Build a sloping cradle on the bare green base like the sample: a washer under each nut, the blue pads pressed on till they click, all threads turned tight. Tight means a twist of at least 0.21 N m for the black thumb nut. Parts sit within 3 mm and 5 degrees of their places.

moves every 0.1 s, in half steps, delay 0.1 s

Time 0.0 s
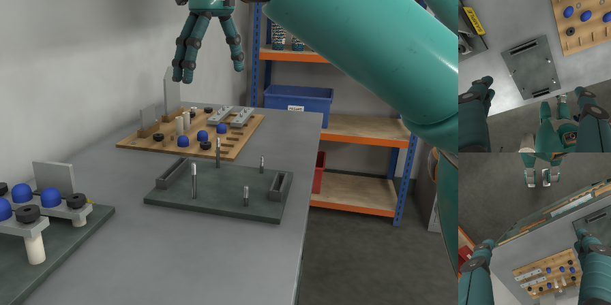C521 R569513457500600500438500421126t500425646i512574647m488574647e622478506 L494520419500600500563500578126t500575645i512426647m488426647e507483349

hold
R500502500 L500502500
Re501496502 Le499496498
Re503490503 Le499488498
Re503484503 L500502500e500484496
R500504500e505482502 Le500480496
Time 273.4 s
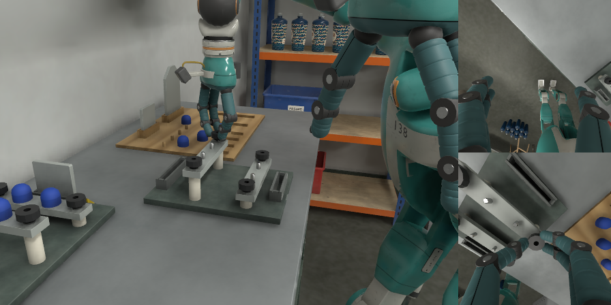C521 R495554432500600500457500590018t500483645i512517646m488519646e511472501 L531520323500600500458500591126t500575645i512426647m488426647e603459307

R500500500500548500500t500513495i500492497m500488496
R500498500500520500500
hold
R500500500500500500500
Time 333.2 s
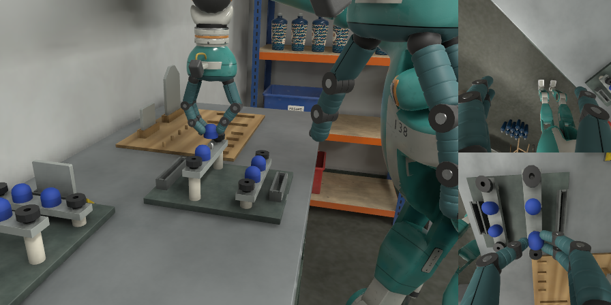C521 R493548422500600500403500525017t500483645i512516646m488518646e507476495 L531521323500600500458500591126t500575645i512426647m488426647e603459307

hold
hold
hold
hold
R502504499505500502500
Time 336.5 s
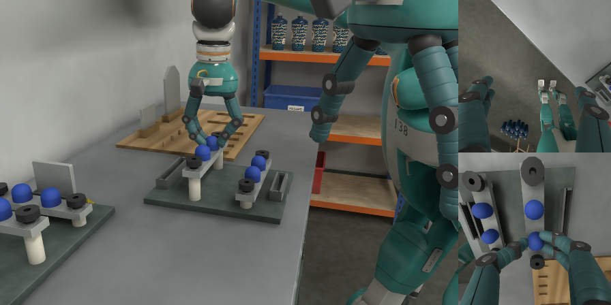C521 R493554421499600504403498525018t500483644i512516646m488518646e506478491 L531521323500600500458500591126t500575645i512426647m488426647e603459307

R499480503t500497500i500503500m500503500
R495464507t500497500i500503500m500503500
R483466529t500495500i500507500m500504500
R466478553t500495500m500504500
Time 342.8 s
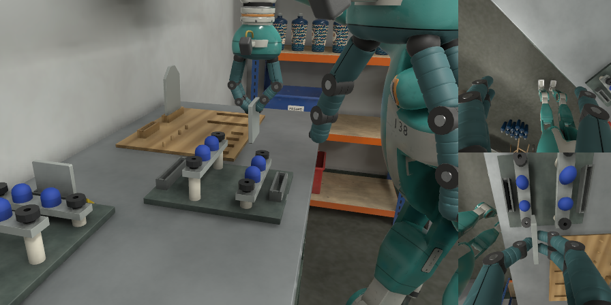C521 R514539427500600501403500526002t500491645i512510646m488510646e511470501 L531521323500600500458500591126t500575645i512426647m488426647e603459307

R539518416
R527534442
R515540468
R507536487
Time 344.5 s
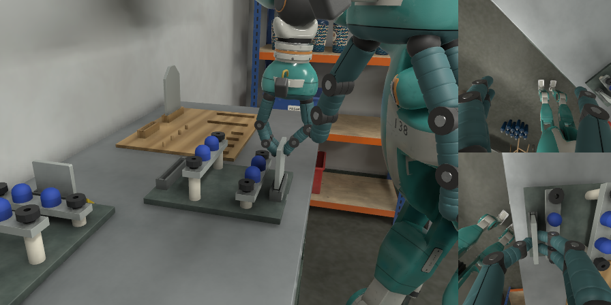C521 R524552407496600500403496526002t500491645i512510646m488510646e506474476 L531521323500600500458500591126t500575645i512426647m488426647e603459307

R500512500
R500512500e501498497
R500510500
R500510500
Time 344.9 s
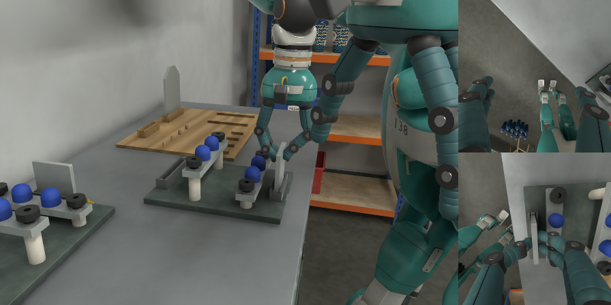C521 R524555407496600500403496526002t500491645i512510646m488510646e506475476 L531521323500600500458500591126t500575645i512426647m488426647e603458307

R500512500
R500510500
R500508500
hold
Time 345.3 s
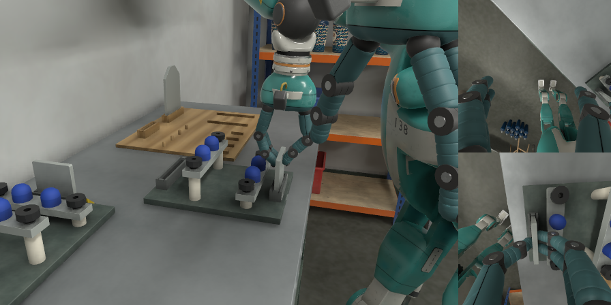C521 R524557406496600500403496526002t500491645i512510646m488510646e506476475 L531522323500600500458500591126t500575645i512426647m488426647e603458307

R500500500
hold
hold
hold
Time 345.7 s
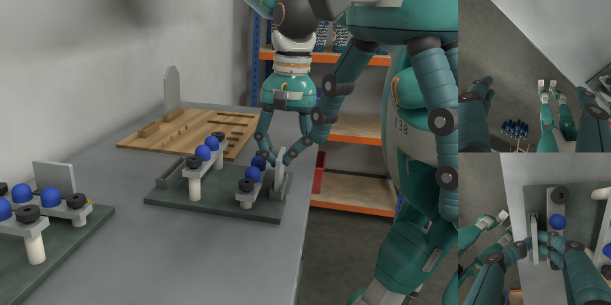C521 R524557406496600500403496526002t500491645i512510646m488510646e506476475 L531522323500600500458500591126t500575645i512426647m488426647e603458307

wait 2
R500500500t500518491i500484492m500485493
R500498500t500506498i500494498m500495498
R500496500t500499500i500501500m500501500
R500490500t500498500i500502500m500502500
R500476500t500497500i500503500m500503500
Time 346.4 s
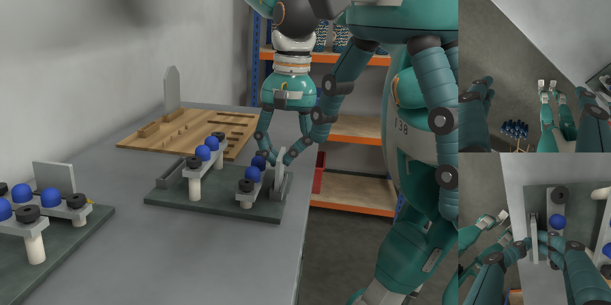C521 R524557406496600500403496526004t500489645i512510647m488511646e506476475 L531521323500600500458500591126t500575645i512426647m488426647e603458307

R500458500t500497500i500504500m500504500
R496438504t500491500i500508500m500508500
R488426512t500492500
R472420529m500505500
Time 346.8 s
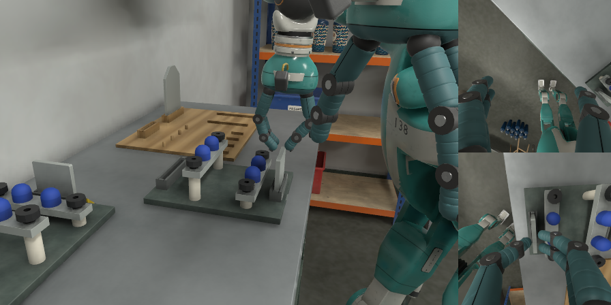C521 R524548407496600500403496526013t500485645i512515647m488515646e507472478 L531521323500600500458500591126t500575645i512426647m488426647e603458307

R455420549
R440440568501500497500e519482580
R426462581e520496586
R420482587e521508588
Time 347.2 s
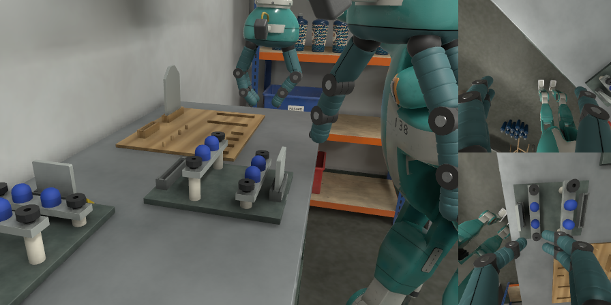C521 R514531417497600500403497526024t500479645i512520647m488520647e511466492 L531521323500600500458500591126t500575645i512426647m488426647e603458307

R417494590e522514581
R419498589502500499500
R423502592
R427500596500500500500
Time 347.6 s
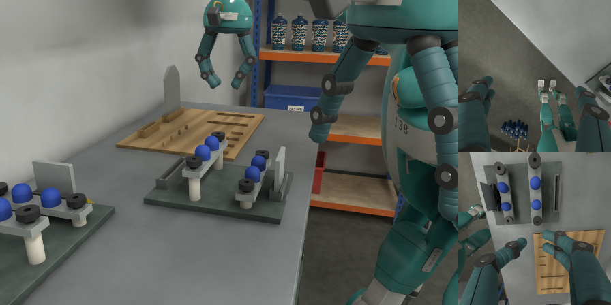C521 R496529437498600500403498526024t500479645i512520647m488520647e515469510 L531522323500600500458500591126t500575645i512426647m488426647e603458307

R432502601500500500500
R436500601
R440500604
R447500609502500499500e531504540
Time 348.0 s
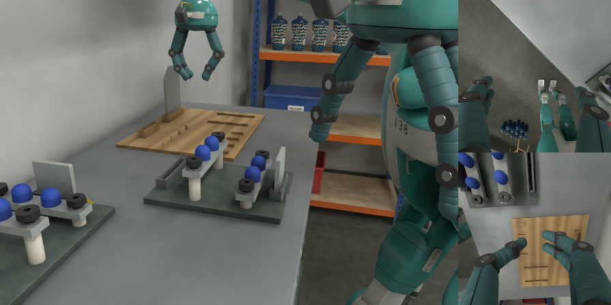C521 R481529459498600500403498526024t500479645i512520647m488520647e522472522 L531521323500600500458500591126t500575645i512426647m488426647e603458307

R452500611e531500536
R457498611500500500500
R462500613
R467502617
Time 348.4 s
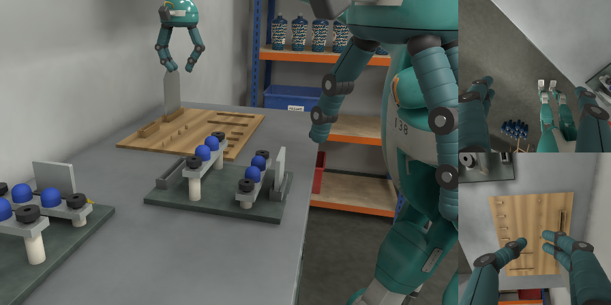C521 R470529483499600500403499526024t500479645i512520647m488520647e528473531 L531521323500600500458500591126t500575645i512426647m488426647e603458307

R470500615502500499500
R472500610
R474500605
R476502592500500500500
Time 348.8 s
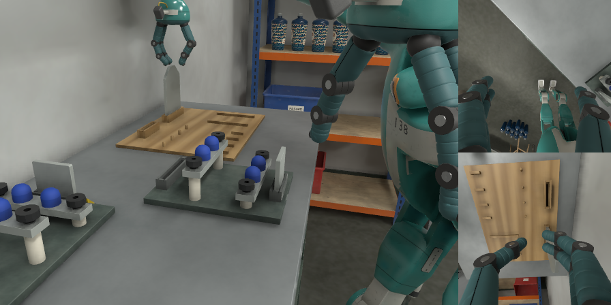C521 R463529509500600500403500526024t500479645i512520647m488520647e533475536 L531521323500600500458500591126t500575645i512426647m488426647e603458307

R481504574
R486506556
R489506537
R495504518
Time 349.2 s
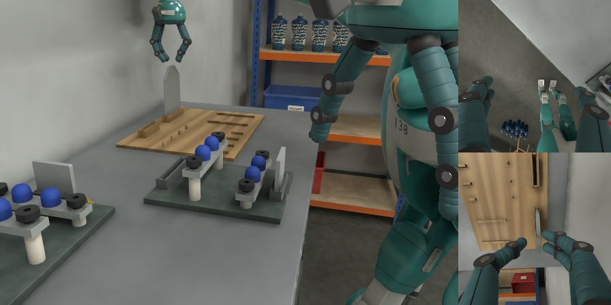C521 R458530526500600499403500526024t500479645i512520647m488520647e533477536 L531521323500600500458500591126t500575645i512426647m488426647e603458307

R498502505
hold
hold
R502510499
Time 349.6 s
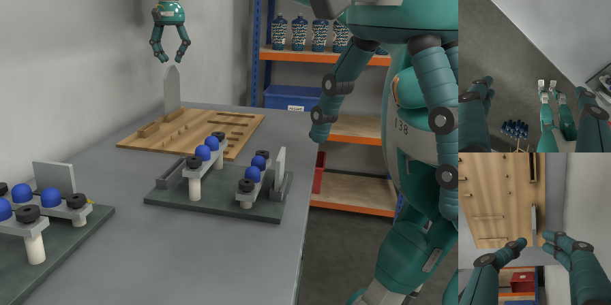C521 R458530528500600500403500526024t500479645i512520647m488520647e532477536 L531521323500600500458500591126t500575645i512426647m488426647e603458307

R502520499
R500528500502502499500
R500530500
R499526498
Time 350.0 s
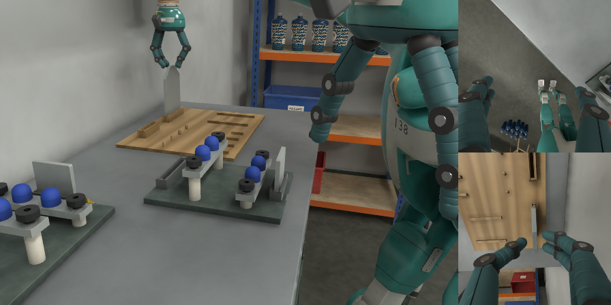C521 R458535528500600501404500527024t500479645i512520647m488520647e532478536 L531521323500600500458500591126t500575645i512426647m488426647e603458307

R500518500
R500510500
hold
hold
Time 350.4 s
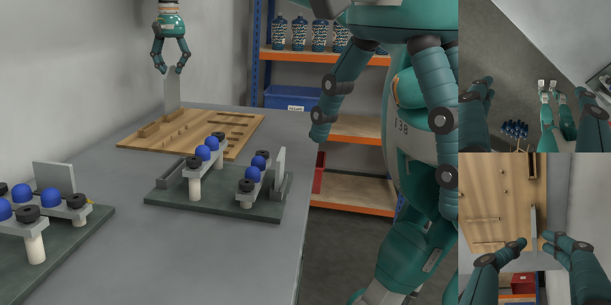C521 R458539528500600501404500527024t500479645i512520647m488520647e532478536 L531521323500600500458500591126t500575645i512426647m488426647e603458307

hold
Rt500505500i500495500m500495500
hold
Rt500505500i500495500m500495500
Rt500505500i500494500m500495500
Rt500505500i500494500m500495500
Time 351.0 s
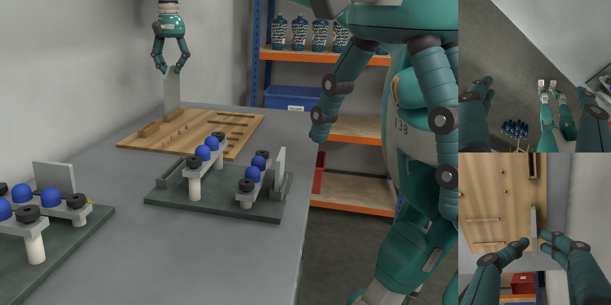C521 R458539528500600501404500527015t500483645i512516647m488516647e532478536 L531521323500600500458500591126t500575645i512426647m488426647e603458307

Rt500505500i500494500m500495500
Rt500505500i500494500m500495500
Rt500501500i500499500m500495500
Rt500505498i500495498m500496499
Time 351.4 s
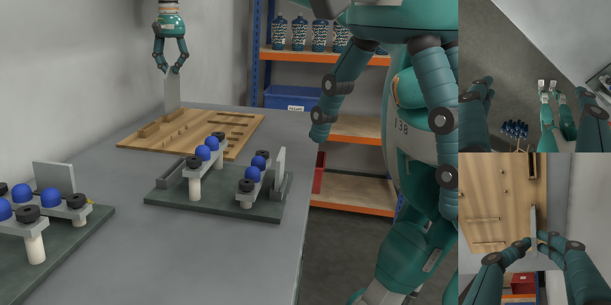C521 R458539528500600501404500527006t500488646i512510647m488511647e532478536 L531521323500600500458500591126t500575645i512426647m488426647e603458307

R500500500t500517491i500486493m500488494
Rt500528483i500478488m500480489
Rt500530481i500476487m500478487
R500488500m500478488
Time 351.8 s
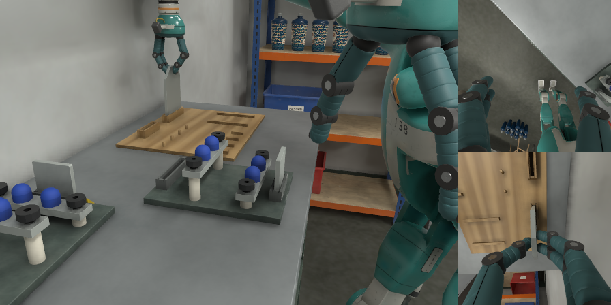C521 R458539528500600501404500527002t500490645i512509646m488509646e532478536 L531522323500600500458500591126t500575645i512426647m488426647e603458307

R500470500
R503458487t500528483
R505454464
R510462435e498484492
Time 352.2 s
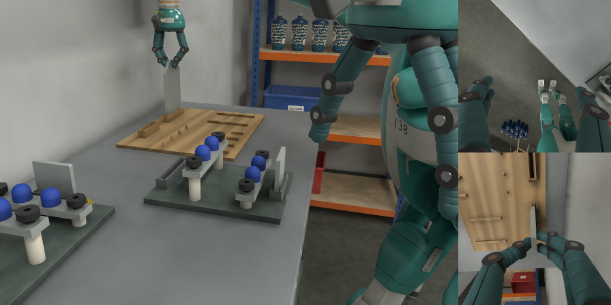C521 R458533527500600501404500527002t500490645i512509646m488509646e532477536 L531521323500600500458500591126t500575645i512426647m488426647e603458307

R513476404
R516488387
R518498384
R516498380497498499500
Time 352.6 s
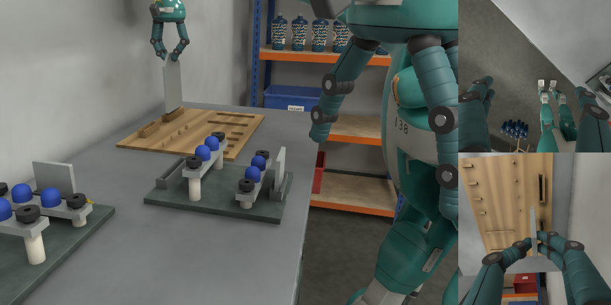C521 R461528508500600501404500527002t500490645i512509646m488509646e531475534 L531521323500600500458500591126t500575645i512426647m488426647e603458307

R516498380
R517498382e469490460
R517498382e467484452
R518498379e463490447
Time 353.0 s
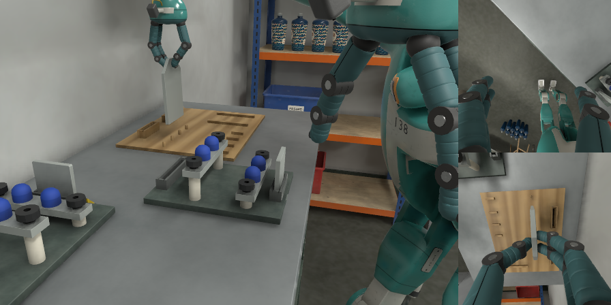C521 R465527482500600500403500526002t500490645i512509646m488509646e525474527 L531521323500600500458500591126t500575645i512426647m488426647e603458307

R518500379e460496442
R517500382e463492434
R517500382
R516496383
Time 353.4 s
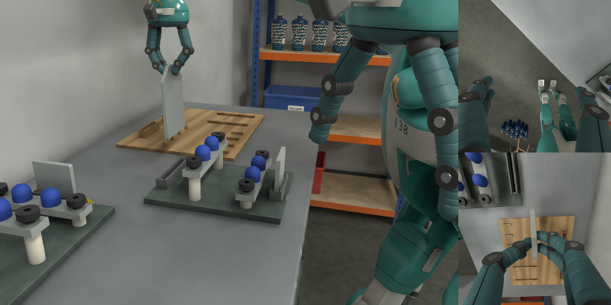C521 R469528456501600500403501526002t500490645i512509646m488509646e516472514 L531522323500600500458500591126t500575645i512426647m488426647e603458307

R515502390
R515500399498498501500
R514500415
R510504435
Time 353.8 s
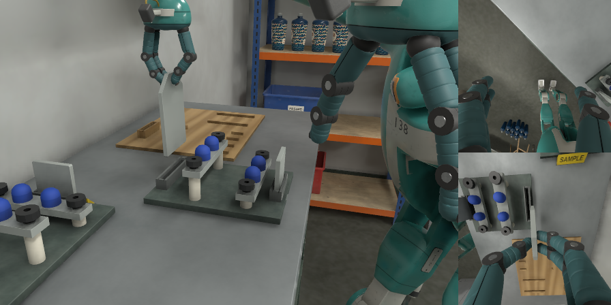C521 R472528431501600500403501525002t500490645i512509646m488509646e510472496 L531522323500600500458500591126t500575645i512426647m488426647e603458307

R505506453e492498457
R502504472e498492474
Re500496491
R502500499
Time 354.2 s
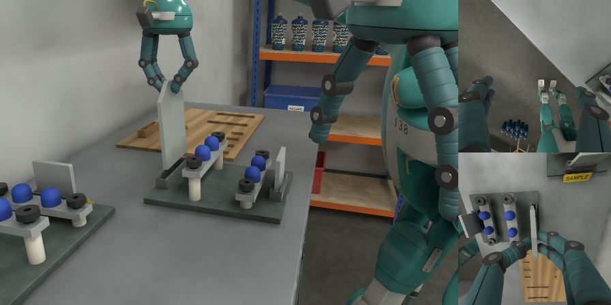C521 R474529420500600500403500525002t500490645i512509646m488509646e508471487 L531521323500600500458500591126t500575645i512426647m488426647e603458307

hold
hold
R500500500501500502500
R500504500502500504500
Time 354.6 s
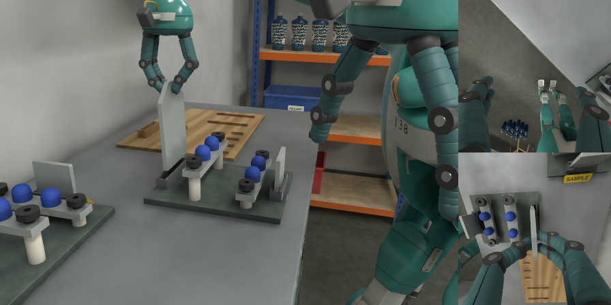C521 R474529420500600499403500525002t500490645i512509646m488509646e508471487 L531521323500600500458500591126t500575645i512426647m488426647e603458307

R500510500502500504500
R502512499502500504500
R502510499502500504500
R501510502
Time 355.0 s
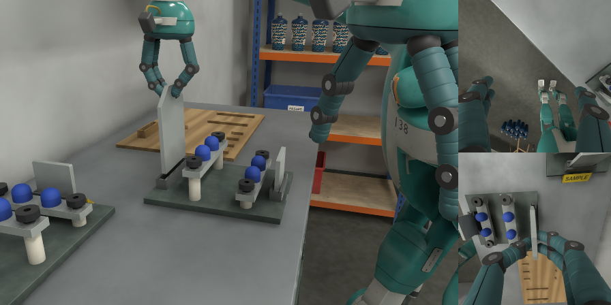C521 R474531420498600501403498525002t500490645i512509646m488509646e508472487 L531521323500600500458500591126t500575645i512426647m488426647e603458307

R501510502
R500510500
R500510500
R500512500
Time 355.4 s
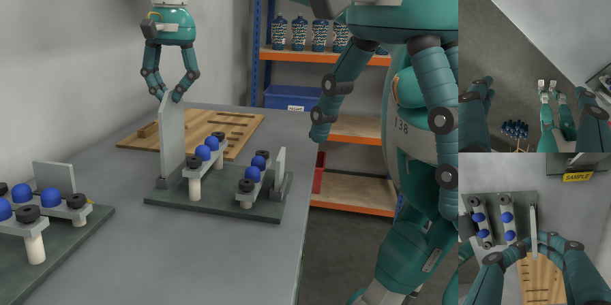C521 R474533420497600501403497525002t500490645i512509646m488509646e507473487 L531521323500600500458500591126t500575645i512426647m488426647e603458307

R500510500
R500510500
R500510500
R500510500
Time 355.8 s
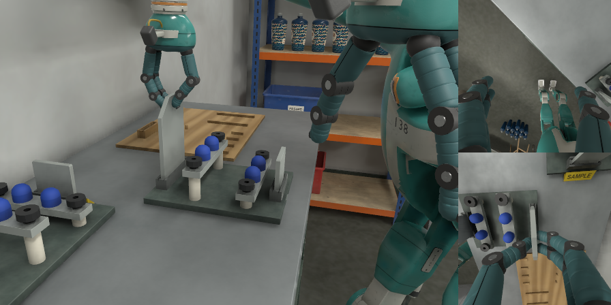C521 R474536420497600501403497525002t500490645i512509646m488509646e507474487 L531521323500600500458500591126t500575645i512426647m488426647e603458307

R500510500
R500510500
R500508500
R500500500
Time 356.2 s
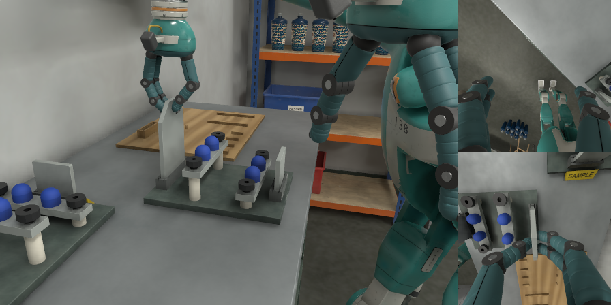C521 R474537420497600501403496525002t500490644i512509646m488509646e507475488 L531521323500600500458500591126t500575645i512426647m488426647e603458307

hold
hold
hold
hold
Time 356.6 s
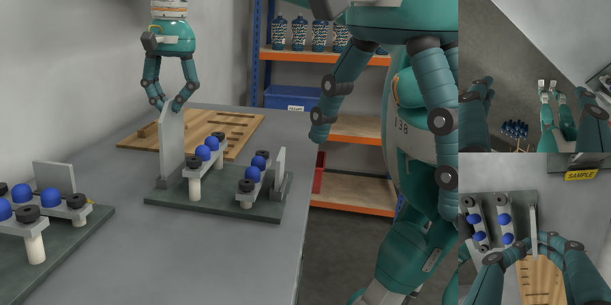C521 R474537420497600501403497525002t500490644i512509646m488509646e507475488 L531521323500600500458500591126t500575645i512426647m488426647e603458307

R500500500
Rt500526484i500477488
Rt500513494i500489495m500489495
Rt500499500i500500501m500500501
R500498500t500498500i500502500m500502500
R500494500t500498500i500503500m500503500
R500482500t500497499i500504499m500504499
R500464500t500491500i500510500m500509500
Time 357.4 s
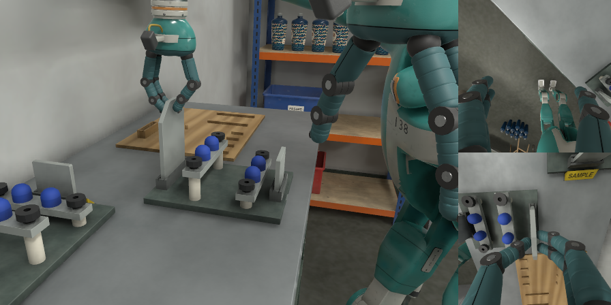C521 R474537420497600501403497525007t500487645i512511647m488511647e507474488 L531521323500600500458500591126t500575645i512426647m488426647e603458307

R505448502t500483500i500517500m500517500
R513432505t500476501i500523500m500523500
R536436518499500498500i500519500m500519500
R563452533
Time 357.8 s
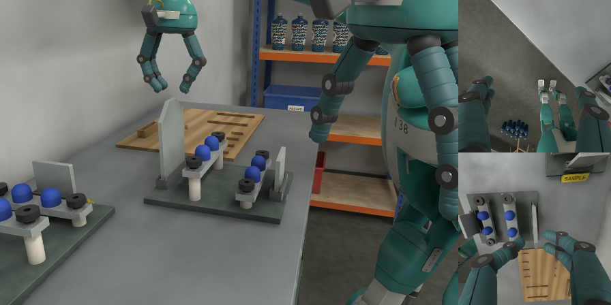C521 R476526420497600501403497525036t500472645i512526647m488525646e508470488 L531521323500600500458500591126t500575645i512426647m488426647e603458307

R573470540500500496500m500506500e524474557
R571488536
R559498529
R544502521
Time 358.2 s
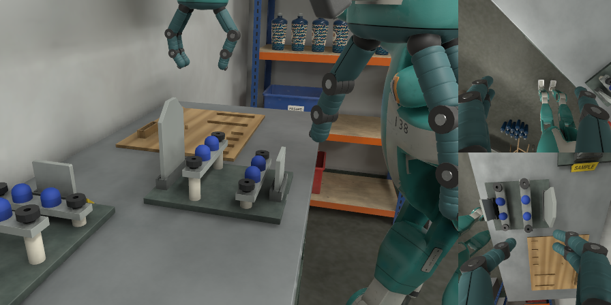C521 R490519428499600500403499525059t500461645i512537647m488537646e513465499 L531521323500600500458500591126t500575645i512426647m488426647e603458307

R524500513
R509500504499500498500
hold
hold
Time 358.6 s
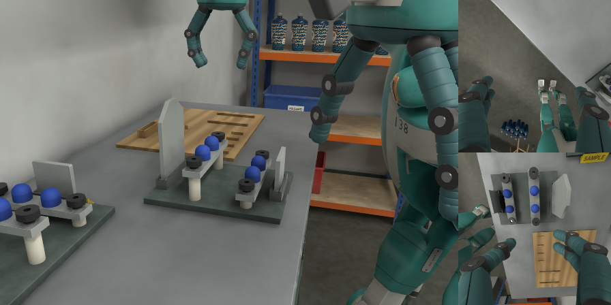C521 R497519431499600500403499525060t500461645i512537647m488538646e515465504 L531521323500600500458500591126t500575645i512426647m488426647e603458307

R500500500
hold
hold
hold
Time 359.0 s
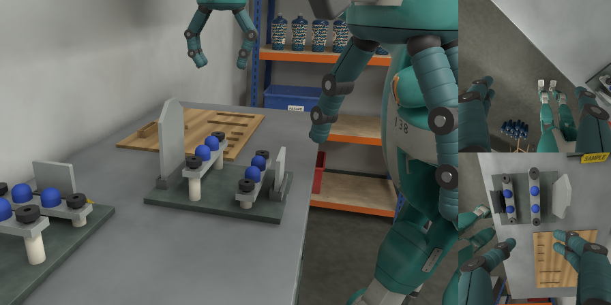C521 R497519431499600500403499525060t500461645i512537647m488538646e515465504 L531521323500600500458500591126t500575645i512426647m488426647e603458307

hold
hold
hold
hold
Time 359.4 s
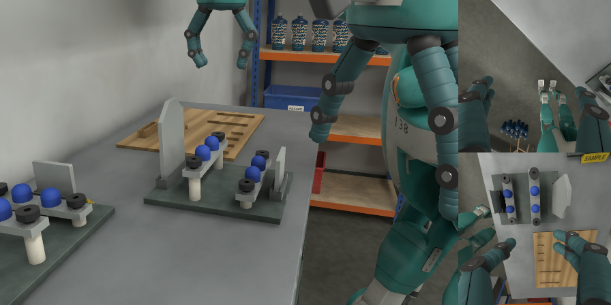C521 R497519431499600500403499525060t500461645i512537647m488538646e515465504 L531521323500600500458500591126t500575645i512426647m488426647e603458307

done
